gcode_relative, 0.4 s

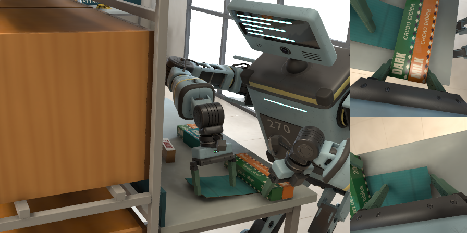R 539 40 28, 3 26 -97, 97 -24 -3, 110. L 401 160 23, -13 -45 -88, -96 29 0, 79. Base. Camera 1503 860 656, -66 -68 -32, -73 68 5

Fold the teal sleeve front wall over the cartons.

T1 G91 G1 X-6.9 Y5.5 Z39.7 A5.0 B-1.1 C-4.7 S109.8
T2 G91 G1 X0.0 Y0.0 Z0.0 A0.0 B0.0 C0.0 S75.6
